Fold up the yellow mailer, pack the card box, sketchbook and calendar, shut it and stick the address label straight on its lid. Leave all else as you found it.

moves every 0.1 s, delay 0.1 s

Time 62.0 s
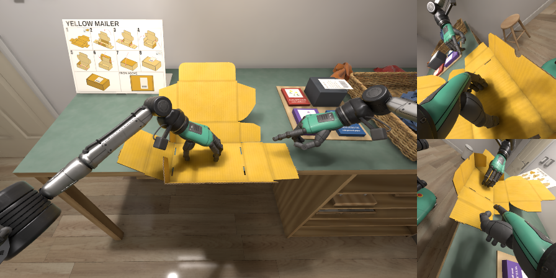C547 R578617350497600500403497522000t547585581i527644597m504548619r488545614l468549605e614545270 L494619341501600501400501499075t515499624i521409625m504410625r488407622l472407608e419580278 E500541

R503506539497505490500t501501499m501490491r502491492l505492495 Lt501498501i500498500
R497515533499501493500t502501498m502491491r501491491l504492494 Lm500494502
R488522525500498496500t502501498m500491491r501492491l503492494 Lt501497501i500498500
R476517516500496497500t502501497m500492490r501492491l503492493 Lt501500500i500499500m500496501
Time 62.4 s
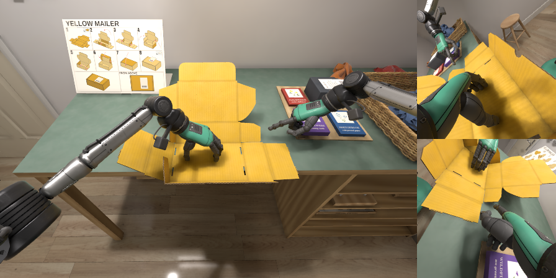C547 R579618364509600497404509528000t548585580i527644597m506537609r491534605l473540600e601547284 L495619341500600501400500499075t515499625i521408625m504410625r488407622l472407608e419579278 E500541

R468506507500496499500t501501497m499493490r501493490l503493493e484500511 Lt500496500i500503500m500498500
R474494494t499499500m499496492r501495491l502493492 Lt500491500i500506500m500500501
R484487482501500501500t493497506m500498494r500497493l499495494 Lt500488500i500507500m500501500
R488487475501501502500t492497508m500500495r500499495l498497495 Lt500489501
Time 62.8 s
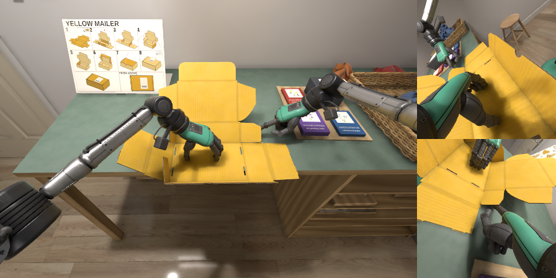C547 R569623369511599497403512523000t550587577i527643597m506527597r492525593l477530591e595548288 L495619341500600501400500499075t515499625i521408625m504411625r488407622l472407608e419579278 E500541

R486491473500502503500t492497507i501501498m500500496r500500495l498498496 Lt500492501i500503501m500500501
R481493477500503503500t491498505i501502497m500500496r500500496l498499496 Lt500494501i500502501m500499501
R477494481501504503500t490499503i502502496m500500496r500500496l498499496 Lt500495500i500501500
R473496485500504503500t491500502i502502497m500501496r500500496l498500496e509494492 Lt500496500m500498500
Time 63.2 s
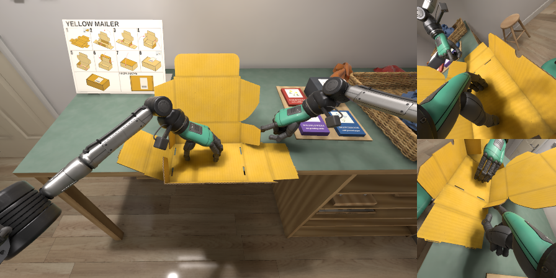C547 R562618357508600498404509526000t539583586i526643597m505526590r492523585l477525583e606544280 L495619341501600501400501499073t515499625i521410626m504411625r488407622l472407608e419580278 E500541

R471499489500504503500m500501496r500501496l498500496e503495498
R470504494500505503500i503500500m500501496r500501496l498500496e498499502 Lt500497500
R470508498500507502500i502497504m500501496r500501496l499500496 Li500500501m500498501
R472514502500507501500i501496505m500501496r500501496l499500496 Lt500498500
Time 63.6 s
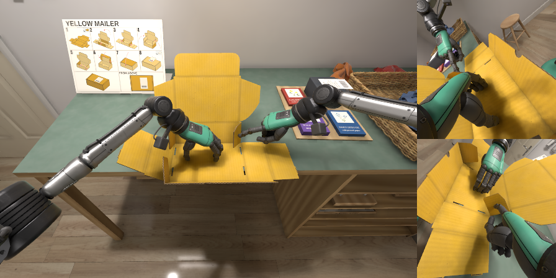C547 R550618352504600499406504534000t530583588i528644595m505527584r492524580l476525577e609543278 L495619341500600501400500499074t515499624i521410625m504411624r488407622l472407608e419579278 E500541

R476517506500507500500i498496505m500501496r500501496l499500496 Li500499500m500498501
R486512506500505500500i496497504m500501496r500501496l499501497
Ri494499502m500502496r500501496l499501497
Ri494503498m500502497r500502497l499501497 Lt500499500
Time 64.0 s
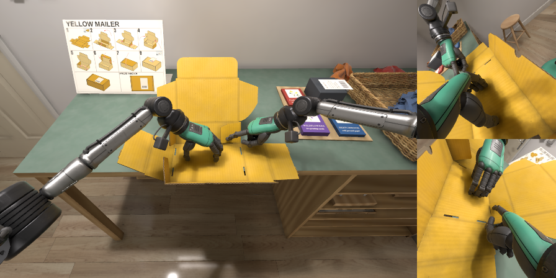C547 R540623353503600498409504542000t530583588i528639601m505528579r492525575l475525572e605545281 L495619341501600501400501499074t515499624i521410625m504411625r488407622l472407608e419580278 E500541

Ri495506492m500502497r500502497l499501497
Ri498504495m500502497r500502497l499501497
Ri502504495m500502497r500502497l499501497
R500501502i506504495m500502497r499502497l499501497
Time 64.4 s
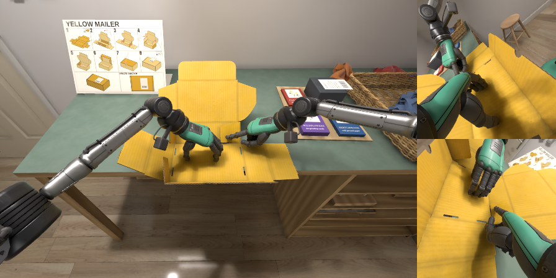C547 R540624353503600499409503542000t530583588i523642599m505531574r492528570l474527568e605545281 L495619341501600501400501499074t515499624i521410625m504411625r488407622l472407608e419580278 E500541

Ri509503495m500502497r499502497l500501497
Ri510503495m500502497r499502497l500502497
Ri507503495m500502497r500502497l500502497
Ri500504495m500502497r500502497l500502497
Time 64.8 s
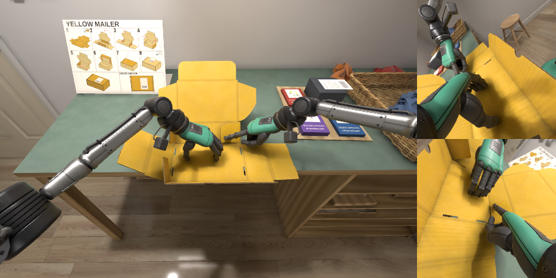C547 R540624353503600499410503543000t530583588i533645595m505534570r491530566l474528563e605545281 L495619341501600501400501499074t515499624i521410625m504411625r488407622l472407608e419580278 E500541

Ri492504495m500502497r500502497l500502497
R503499501500499500500i490504495m500503497r500502497l500502497
R518491500500495501500i490502497r500503497l500502497
R535483499500491501500i490500499m500503498l500502497
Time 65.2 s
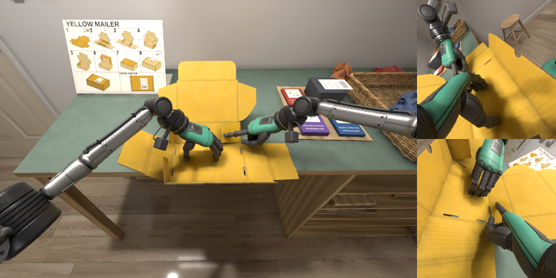C547 R541623353503600499409503541000t530583588i526650588m505537566r491533562l473531559e605545281 L495619341501600501400501499074t515499624i521410625m504411625r488407622l472407608e419580278 E500541

R544484504500490499500i494498502m500503498r500503498l500502498e510494492
R545491509499491496500i502498503r499503498l500502498
R541498501498492495500i507499501m500501499l500503498
R537503486498493496500i507501500l500503498
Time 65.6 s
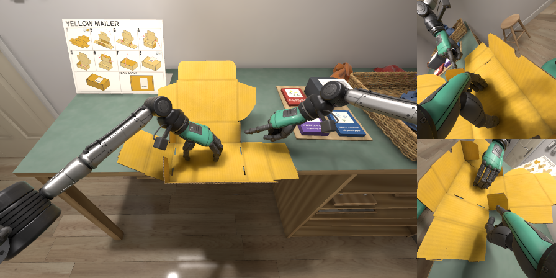C547 R559617355506600499404506528000t530583588i521646594m505540564r490537559l473534556e609543278 L495619341501600501400501499074t515499624i521410625m504411625r488407622l472407608e419580278 E500541

R534505472499494498500
R530505463500495499500i502501499
R526505459500495500500i500497503
R522505458499494500500i500497504
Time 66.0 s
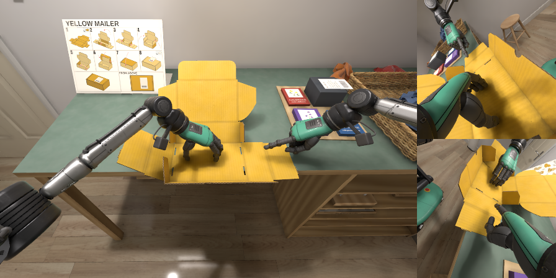C547 R573619341509600499402509520000t530583588i527647593m505540564r490538559l473536555e617543268 L495619341501600501400501499074t515499624i521410625m504411625r488407622l472407608e419580278 E500541

R513506456499494500500
R503507455499494500500
R493509456499495500500
R484510462499495500500
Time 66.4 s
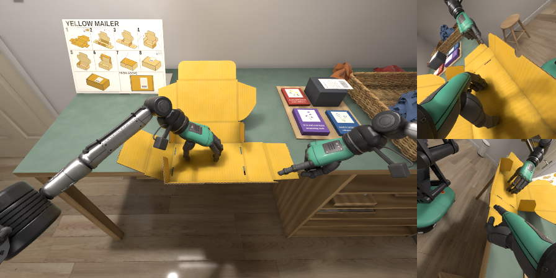C547 R578621322509600500401509511000t530583588i527644597m505540564r490538559l473536555e624541252 L495619341501600501400501499074t515499624i521410625m504411625r488407622l472407608e419580278 E500541

R471514477e500499500
R463515495
R477503513500498500500
R496492523499497500500
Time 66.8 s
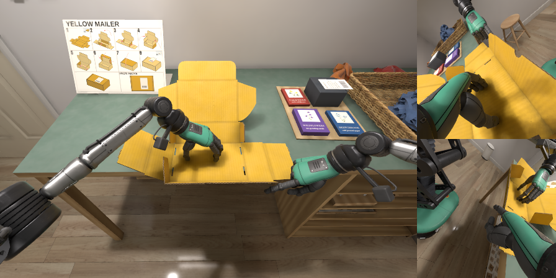C547 R567626314509600500401509507000t530583588i527644597m505540564r490538559l473536555e625541251 L495619341501600501400501499074t514499624i521410625m504411625r488407622l472407608e419580278 E500541

R502485528500497501500
R497485529500498501500i500502497
R489487528500498501500i500503495
R482490526500497501500
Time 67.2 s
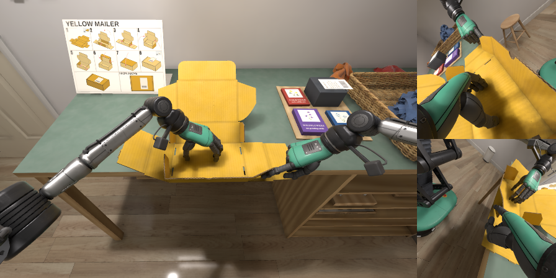C547 R564621326508600500400508503000t530583588i528643597m505540564r490538559l473536555e622542259 L495619341501600501400501499074t515499624i521410625m504411625r488407622l472407608e419580278 E500541

R475494521500497502500i498503495
R471498516500497503500i496503497
R469503508500496503500i495501500e487503519
R469507502500495502500i496497505e488504516
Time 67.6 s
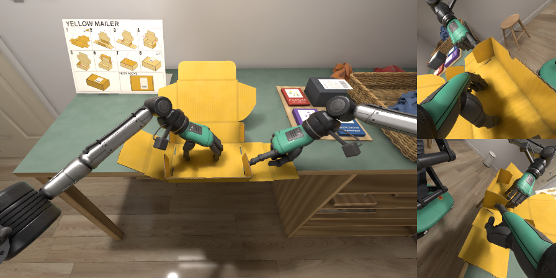C547 R553619333505600500400505497000t530583588i526646594m505540564r490538559l473536555e616544268 L495619341501600501400501499074t515499624i521410625m504411625r488407622l472407608e419580278 E500541

R470511495500494501500i499495506e489505513
R474513490500494501500i503494507e492505509
R485508493500496501500i508498501
R495503497500498500500i510501497
